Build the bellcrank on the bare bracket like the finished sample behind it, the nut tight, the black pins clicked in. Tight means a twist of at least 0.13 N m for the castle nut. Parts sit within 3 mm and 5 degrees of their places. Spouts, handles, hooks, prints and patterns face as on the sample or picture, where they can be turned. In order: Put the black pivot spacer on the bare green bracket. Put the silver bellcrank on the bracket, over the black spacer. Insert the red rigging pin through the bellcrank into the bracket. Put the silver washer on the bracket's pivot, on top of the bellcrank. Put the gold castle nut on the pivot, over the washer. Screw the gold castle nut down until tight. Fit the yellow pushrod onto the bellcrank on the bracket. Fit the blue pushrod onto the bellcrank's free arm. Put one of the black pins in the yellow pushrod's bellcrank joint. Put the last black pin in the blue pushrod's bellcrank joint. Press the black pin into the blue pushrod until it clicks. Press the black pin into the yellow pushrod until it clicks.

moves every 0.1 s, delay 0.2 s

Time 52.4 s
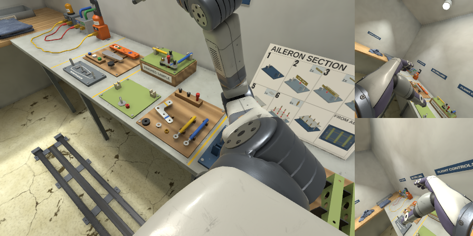C548 R481520381413526542532464588096t515488623i521606624m504606625r487607622l472604602e549592352 L381549298550513586575542450096t515512623i521394624m504394625r487393622l472396602e405617200 E448548

hold
R500497500 L500497500
R500490500e500490500 L500490500e500491500
R500482500e500482500 L500482500e500481500
R500475500e500475500 L500475500e499476500
R500473499e500473502 L500473499e498475501
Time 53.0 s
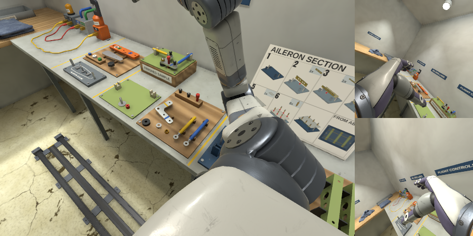C548 R481519381413526542532465588096t515488623i521606624m504606625r487607622l472604602e550591352 L381548298550513586575542450096t515512623i521394624m504394625r487393622l472396602e405616200 E448548

R500475500e500474502 L500474500e499476501
R500480500e500480499 L500479500e501478499
R500489500e500490496 L500489500e504486498
Le503494498
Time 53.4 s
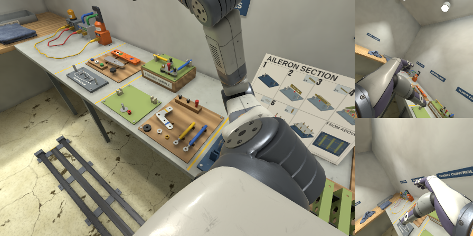C548 R481519381413526543532464588096t515488623i521606624m504606625r487607622l472604602e549591353 L381547298550513586575542450096t515512623i521394624m504394625r487393622l472396602e404617201 E448548

hold
hold
hold
hold
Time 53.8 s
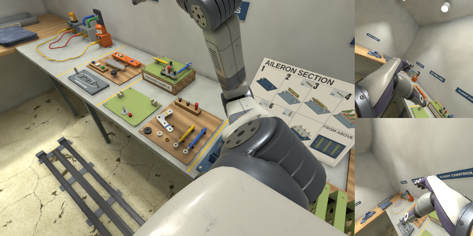C548 R481520381413526542532464588096t515488623i521606624m504606625r487607622l472604602e549592352 L381549298550512586575542450096t515512623i521394624m504394625r487393622l472396602e405617200 E448548

hold
B501500496
B501500490
R500500501 L500500501 B503500482
B504500475
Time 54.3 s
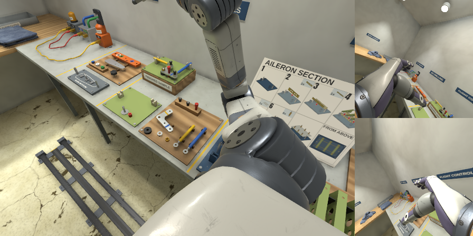C548 R481520381413526542532464588096t515488623i521606624m504606625r487607622l472604602e549592352 L381549298550512586575542450096t515512623i521394624m504394625r487393622l472396602e405617200 E448548

B505500468
B506500462
B507501455
B508501449
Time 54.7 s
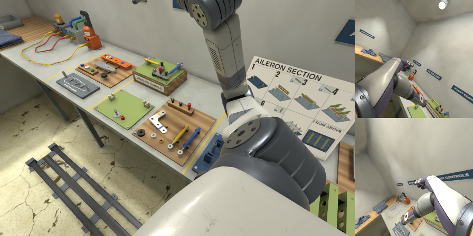C548 R481520381413526542532464588096t515488623i521606624m504606625r487607622l472604602e549592352 L381549298550513586575542450096t515512623i521394624m504394625r487393622l472396602e405617200 E448548

B510501442
B511502437
B512503432
B513503428
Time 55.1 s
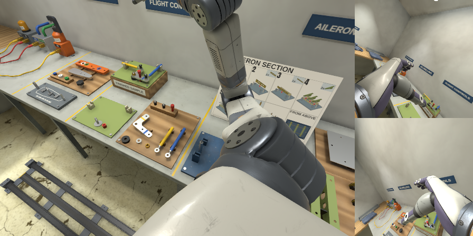C548 R481520381413526542532464588096t515488623i521606624m504606625r487607622l472604602e549592352 L381549299550512586575542450096t515512623i521394624m504394625r487393622l472396602e405617200 E448548

B514504424
B515505420
B515506418
B515508415
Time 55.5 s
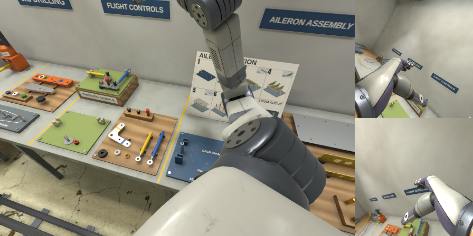C548 R481520381413526542532464588096t515488623i521606624m504606625r487607622l472604602e549592352 L381549299550512586575542450096t515512623i521394624m504394625r487393622l472396602e405617200 E448548

B515510413
B515510411
B515511409
B514512410
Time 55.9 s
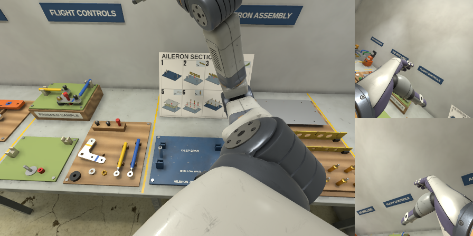C548 R481520381413526542532465588096t515488623i521606624m504606625r487607622l472604602e549592351 L381549298550513586575542450096t515512623i521394624m504394625r487393622l472396602e405617200 E448548

B514513410
B512514412
B511514413
B510514415
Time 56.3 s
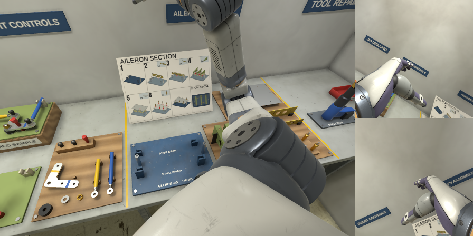C548 R481520381413526542532465588096t515488623i521606624m504606625r487607622l472604602e549592351 L381549298550513586575542450096t515512623i521394624m504394625r487393622l472396602e405617200 E448548

B508514419
B506514422
B506513425
B505512430
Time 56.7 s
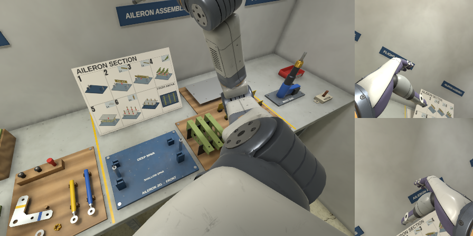C548 R481520381413526542532465588096t515488623i521606624m504606625r487607622l472604602e550592351 L381549298550513586575542450096t515512623i521394624m504394625r487393622l472396602e405617200 E448548

B504511434
B503510440
B502509445
B501508452
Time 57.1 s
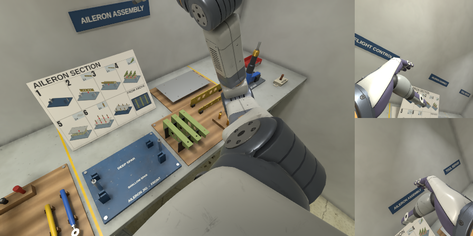C548 R481520381413526542532464588096t515488623i521606624m504606625r487607622l472604602e549592352 L381549299550512586575542450096t515512623i521394624m504394625r487393622l472396602e405617200 E448548

B501506458
B500505464
B500504470
B500504477
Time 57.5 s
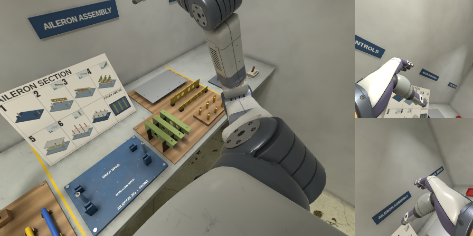C548 R481520381413526542532464588096t515488623i521606624m504606625r487607622l472604602e549592352 L381549299550512586575542450096t515512623i521394624m504394625r487393622l472396602e405617200 E448548

B500503485
B500501493
hold
hold
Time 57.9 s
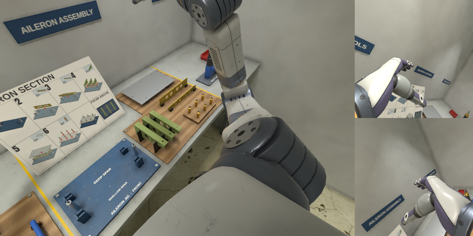C548 R481520381413526542532465588096t515488623i521606624m504606625r487607622l472604602e549592351 L381549298550513586575542450096t515512623i521394624m504394625r487393622l472396602e405617200 E448548

hold
hold
hold
hold
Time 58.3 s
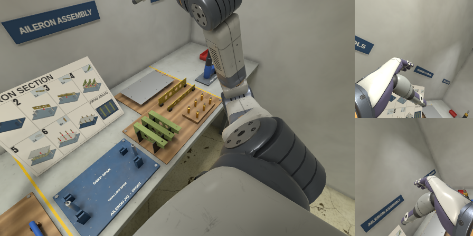C548 R481520381413526542532464588096t515488623i521606624m504606625r487607622l472604602e549592351 L381549298550513586575542450096t515512623i521394624m504394625r487393622l472396602e405617200 E448548

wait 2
E507500
E525501
E552501
E583502
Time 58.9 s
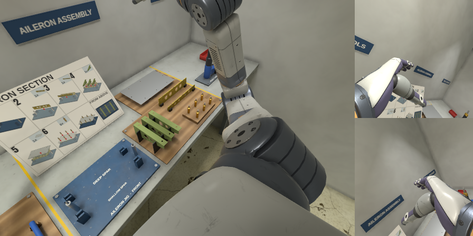C548 R482520381413526543533464588096t515488623i521606624m504606625r487607622l472604602e550592351 L381549299550513585575542449096t515512623i521394624m504394625r487393622l472396602e405617200 E448548

E612503
E638504
E657504
E669504
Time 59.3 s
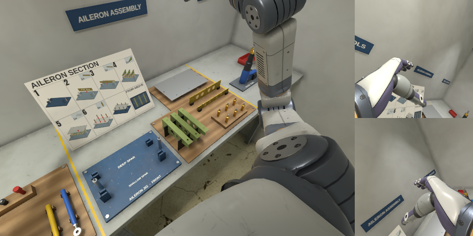C548 R524520380429526565555464575096t515488623i521606624m504606625r487607622l472604602e581592333 L404549329572513568558542431096t515512623i521394624m504394625r487393622l472396602e400616227 E464548

E673504
E670504
E660504
E642504
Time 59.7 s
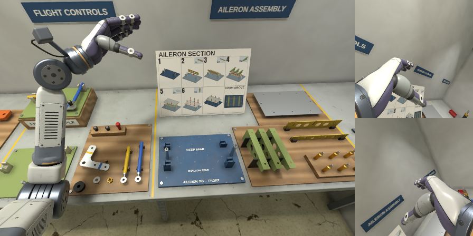C549 R611520333484526595590464525096t515488623i521606624m504606625r487607622l472604602e627592260 L485548367599513509503542409096t515512623i521394624m504394625r487393622l472396602e419616290 E502549

E617503
E588502
E555501
hold
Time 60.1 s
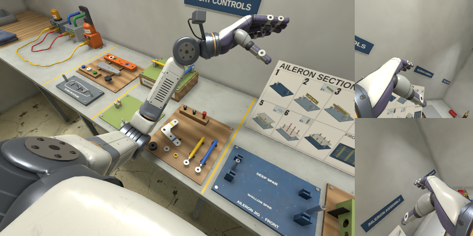C550 R649519249543526586588464467096t515488623i521606624m504606625r487607622l472604602e620591181 L567548350585513449449542425096t515512623i521394624m504394625r487393622l472396602e469616326 E538550

hold
hold
hold
hold
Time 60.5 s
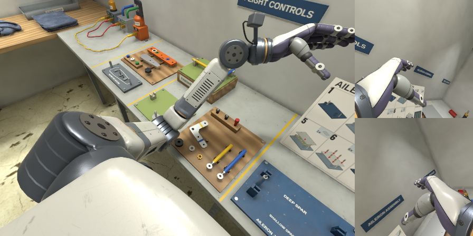C550 R650519221558526577580464451096t515488623i521606624m504606625r487607622l472604602e608591159 L588548335574513434436542436096t515512623i521394624m504394625r487393622l472396602e487616330 E549550

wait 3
Li501500500m501500500r500516501l500505502
Li502500500r500543492l502529507
Lm502500500r502563465l506558491
Li502500500r503549448l507559464
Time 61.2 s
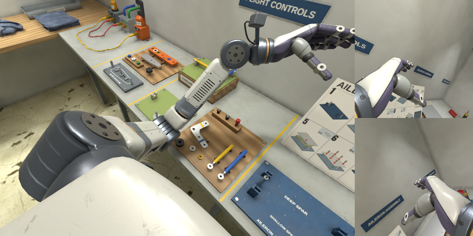C550 R650519220559526577580464451096t515488623i521606624m504606625r487607622l472604602e608591159 L589548335574513434436542436096t515512623i522395624m504394625r487402622l472399604e487616330 E549550

Lr502523457l505534455
Lr501504479l501508467
Ll500499486
Lt500497501i500504501m500504500r500500495l500500494
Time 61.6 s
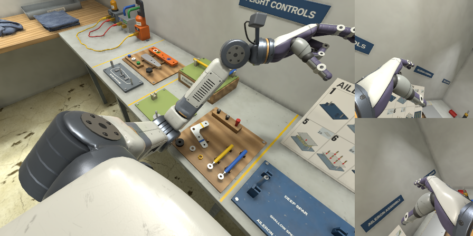C550 R650519220559526577580464451096t515488623i521606624m504606625r487607622l472604602e608591159 L589548335574513434436542436096t515512623i524395624m506394625r490460575l479462575e487616330 E549550

L493504501501500501500t500488501i500515501m500512500
L484510501503500503500m500512500r500499497
L471518503506500507500t500487500i500511500m500512500
L462524503510500511500t500489500m500512500
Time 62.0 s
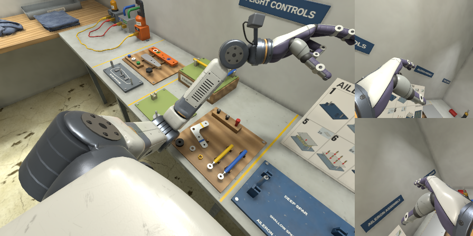C550 R650519220559526577580464451096t515488623i521606624m504606625r487607622l472604602e607591159 L587549335574514434435542436087t515505625i524405626m506401625r490460566l478461560e486616331 E549550

L456528504512501513500t500494500i500505500m500505500
L455530503513501514500t500494500m500505500
L456530503513501514500t500499500i500499500m501500500
L457531503513501515500t500491500i500502500m500505500r500500499l501500499
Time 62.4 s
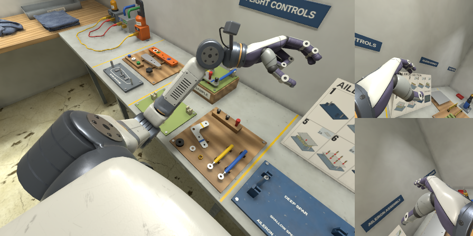C550 R650519220559526577580464451096t515488623i521606624m504606625r487607622l472604602e608591159 L574558336571531437430541441066t515494624i524412626m506413625r490460566l478461559e470616334 E549550

L458532503513501515500t500499500m500502500r500500501l501500500
L458533503513501515500t500490500i500506500m500505500r500500499l500500499e454490496
L459533503513501514500t500503500i500501500m500499500r500500501l500500501e457491492
L459534503513501515500m500499500e458491489
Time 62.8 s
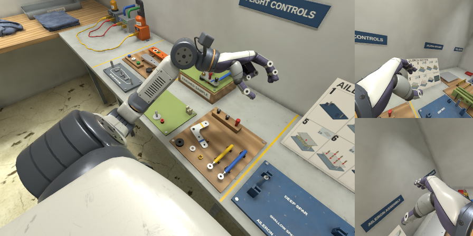C550 R650519220559526577580464451096t515488623i521606624m504606625r487607622l472604602e608591159 L553574338561558446421535449058t515488624i524415626m506416625r490460566l479461559e449612336 E549550

L460535503513501515500
L461536502513501515500
L462537502513500515500
L463538502513500515500
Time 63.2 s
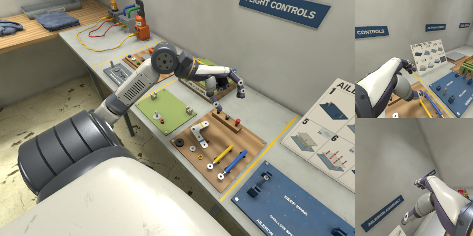C550 R650520220559526577580464451096t515488623i521606624m504606625r487607622l472604602e608591159 L536589340547578458415527456060t515490624i524416626m506416625r490460566l479461560e432609331 E549550

L464540502513501515500
L466542502513501515500
L468543501514501514500
L470545501513500515500
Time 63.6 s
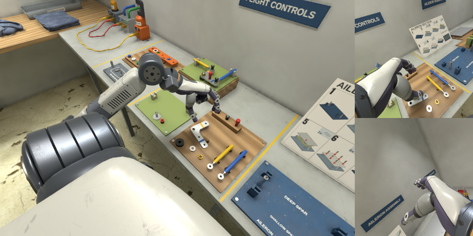C550 R650519220559526577580464451096t515488623i521606624m504606625r487607622l472604602e608591159 L523603341532590471410518460060t515491624i524416626m506416625r490460567l479461560e419606323 E549550

L473546501513500515500
L477548500513500514500
L484544500511501511500
L490539500507501508500
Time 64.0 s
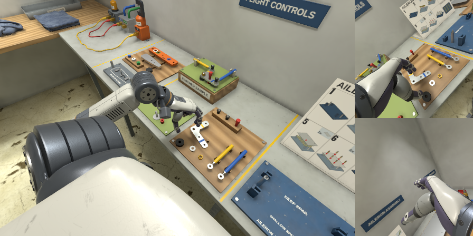C550 R650519220559526577580464451096t515488623i521606624m504606625r487607622l472604602e608591159 L508624343510599491407506463060t515491624i524416626m506416625r490460567l479461560e410606312 E549550

L495531500504500505500
L498522500e501507489
L499512500
L500505500
